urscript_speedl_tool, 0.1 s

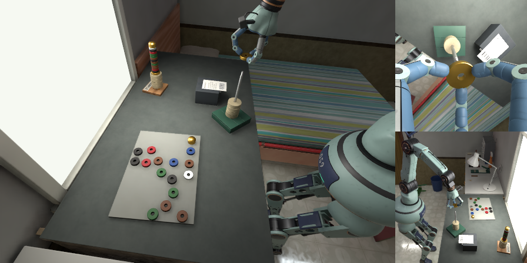R 178 281 602, -17 98 7, -10 -9 99, 35, tips 0 -27 132, 22 12 133, -21 12 132. Base. Camera 573, 4 74 67, 100 -5 0

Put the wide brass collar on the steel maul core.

speedl(in_tool([-0.026, -0.005, 0.110, -0.09, 0.07, -0.01]), a=5)
rq_move(219)
set_thumb([0.000, 0.000, 0.000])
set_index([0.000, 0.000, 0.000])
set_middle([0.000, 0.000, 0.000])
set_base([0.000, 0.000, 0.00])
